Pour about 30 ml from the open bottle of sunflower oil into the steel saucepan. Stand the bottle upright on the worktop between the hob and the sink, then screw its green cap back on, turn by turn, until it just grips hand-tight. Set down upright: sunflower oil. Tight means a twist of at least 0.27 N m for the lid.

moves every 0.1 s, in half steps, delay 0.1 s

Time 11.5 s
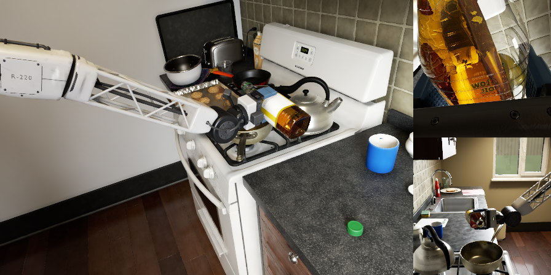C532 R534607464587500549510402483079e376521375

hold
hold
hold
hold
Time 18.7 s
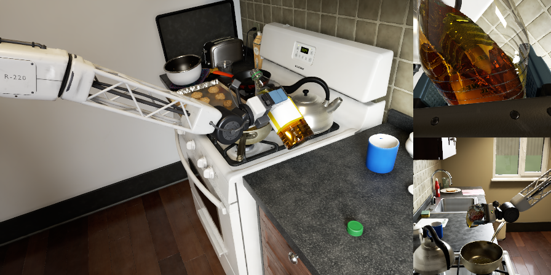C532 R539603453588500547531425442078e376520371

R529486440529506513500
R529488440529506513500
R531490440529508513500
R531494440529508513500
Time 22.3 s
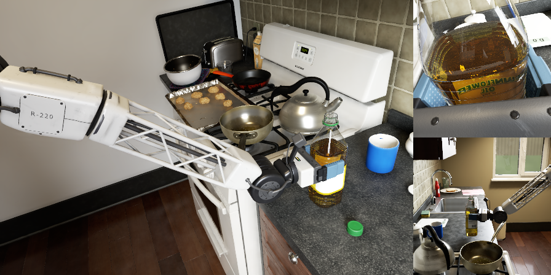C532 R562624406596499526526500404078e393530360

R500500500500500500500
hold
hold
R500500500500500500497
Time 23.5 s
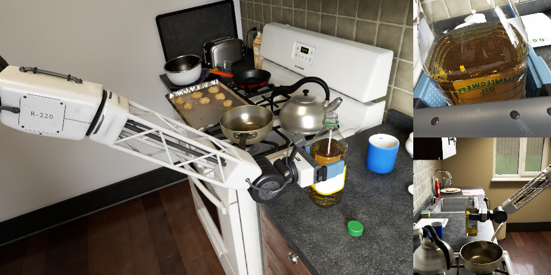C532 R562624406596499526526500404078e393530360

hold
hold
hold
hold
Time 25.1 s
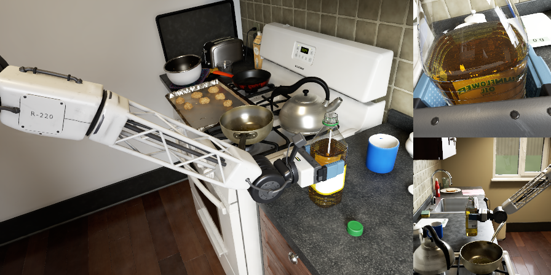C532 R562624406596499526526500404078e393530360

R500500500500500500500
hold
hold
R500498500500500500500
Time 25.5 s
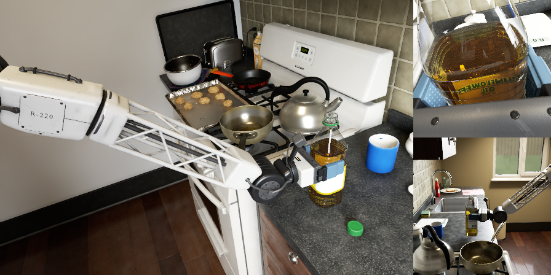C532 R562624406596499526526500404078e393530360

R500498500500500500497
R500498500500500500497
R500498500500500500497
hold
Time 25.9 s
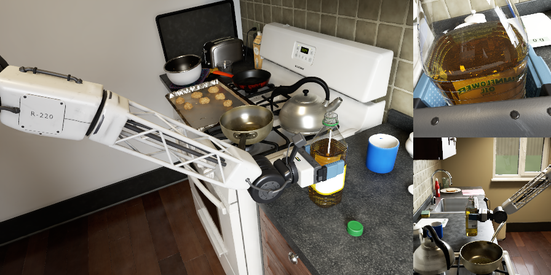C532 R562624406596499526526500404078e393530360

hold
hold
hold
R500498500500500500516
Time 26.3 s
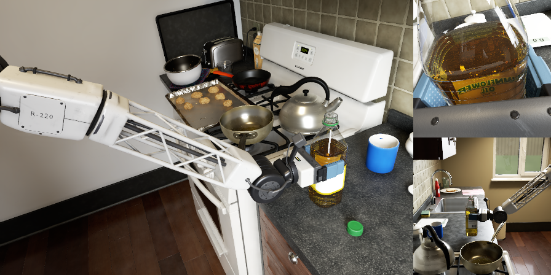C532 R562624406596499526526500404078e393530360

R500500500
hold
hold
hold
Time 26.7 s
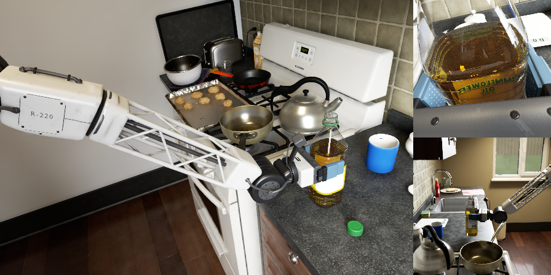C532 R562624406596499526526500404086e393530360

hold
hold
R489502496
R471502493499500502500
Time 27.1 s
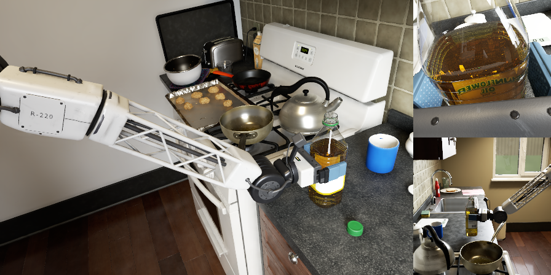C532 R562624406596499526526500404094e393530360

R448502486
R429500478
R430500462498502506500
R445504441497504518500
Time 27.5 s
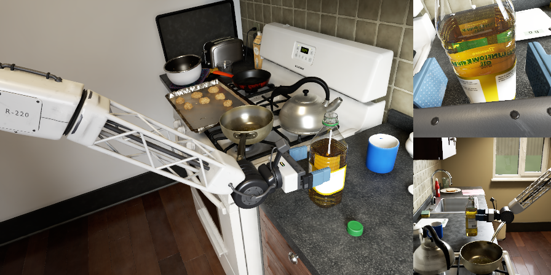C532 R549624402596501526526500404094e386526358

R468510419493508529500
R494514404490510539497
R511518411490510547500
R519524431490510553500
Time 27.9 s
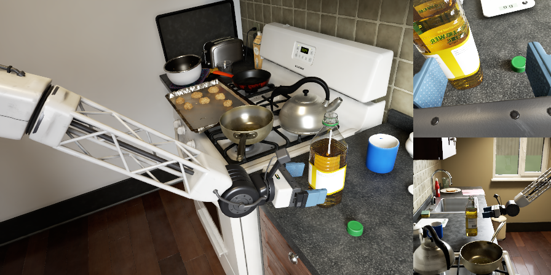C532 R545627383594529519520500402093e376517349

R526530456490506553497
R530534476490504553497
R532534491489502555497
R532536497491502556497
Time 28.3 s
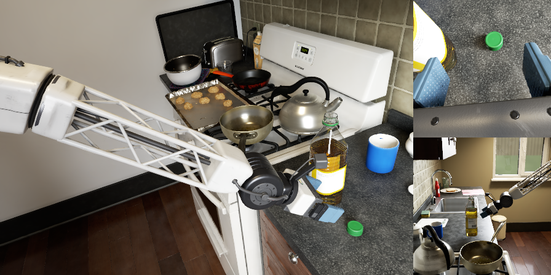C532 R550633376579560513517500401087e380517348

R531536495491502556497
R530534497489500555497
R530532497491500556497
R530532497491502556497
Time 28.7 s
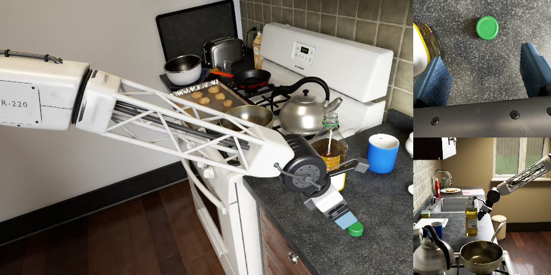C532 R557640376548587508516500401081e394523349

R528532496492502554497
R526530496490500551497
R522524496493500542497
R517516499495500530497
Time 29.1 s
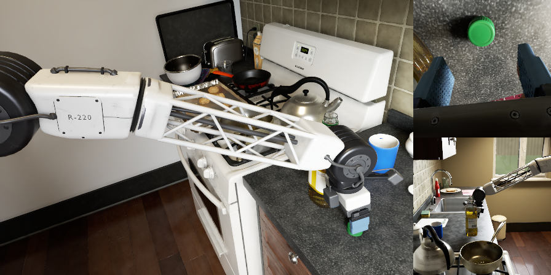C532 R563647375511599502515500401075e412535352

R509508499497500518497
R504502499500500508497
R500500500499500502497
R500500500500500500497
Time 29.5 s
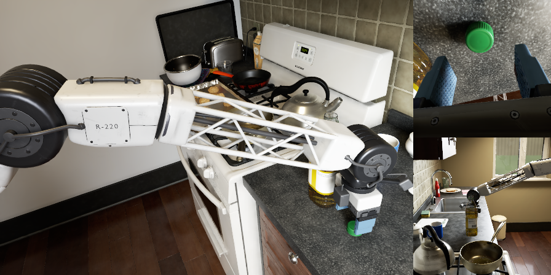C532 R565648375500600500515500401069e420542353

R500500500500500500497
R500500500500500500497
R500500500500500500496
R502506501
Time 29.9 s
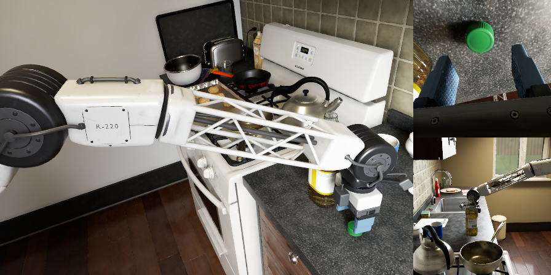C532 R565648375500600500515500401062e420542353

R510518503
R516528503
R514536502
R508536502
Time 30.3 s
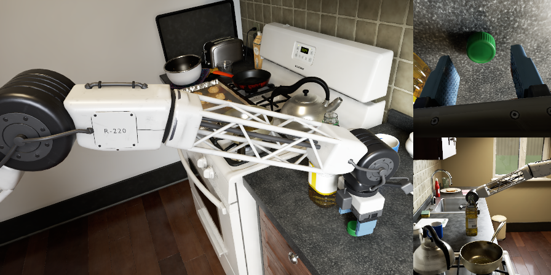C532 R567652375500600500515500401062e423544353

R504532501
R500524500
R500514500
hold
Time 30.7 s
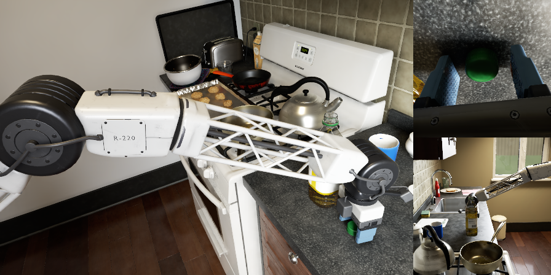C532 R567659375500600500515500401062e425548353

R500500500500500500460
R500500500500500500460
R500500500500500500460
hold
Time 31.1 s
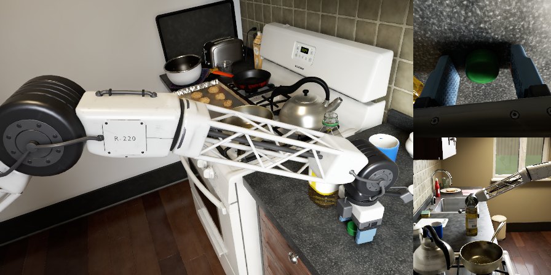C532 R568659375500600500515500401062e425548354

R500500500500500500460
R500500500500500500460
R500500500500500500490
R500500500500500500490
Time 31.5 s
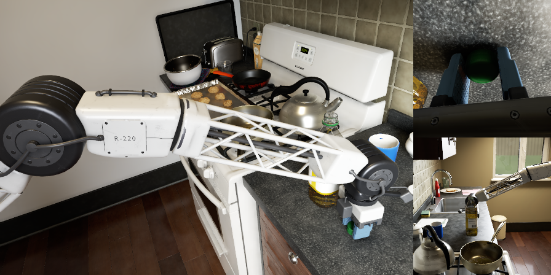C532 R568659375500600500515500401035e425548354

R500500500500500500490
hold
hold
hold
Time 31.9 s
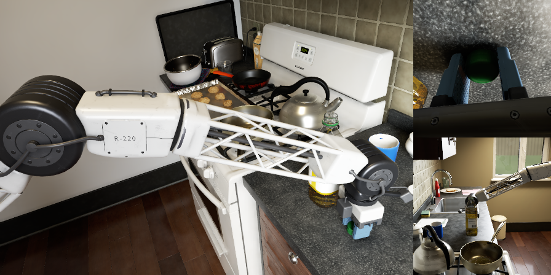C532 R568659375500600500515500401035e425548354

hold
hold
R500482500500494500500
R500460500500488500500
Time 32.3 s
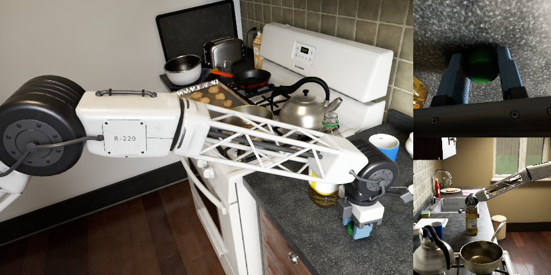C532 R568659375500600500516500401035e425548354

R500432500501478498500
R500416500500466500500
R499402504500450500500
R498400506500436500500
